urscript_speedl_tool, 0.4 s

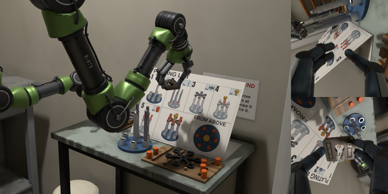R 100 286 1178, -19 95 25, -86 -4 -50, 57, tips 0 -37 144, 12 37 146, -12 37 146. L -88 444 1339, 90 16 -41, 3 92 40, 21, tips 0 20 145, 12 -18 146, -12 -19 146. Camera 1389, 1 28 96, 100 -3 0

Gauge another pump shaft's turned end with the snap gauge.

speedl(in_tool([0.000, 0.000, 0.000, 0.00, 0.00, 0.00]), a=5) # right
rq_move(168) # right
set_thumb([0.000, -0.001, 0.003]) # right
set_index([0.000, 0.000, 0.000]) # right
set_middle([0.000, 0.000, 0.000]) # right
speedl(in_tool([-0.065, 0.051, -0.040, -0.62, 0.69, 1.16]), a=5) # left
rq_move(222) # left
set_thumb([0.000, -0.003, -0.001]) # left
set_index([0.000, 0.004, -0.001]) # left
set_middle([0.000, 0.004, -0.001]) # left
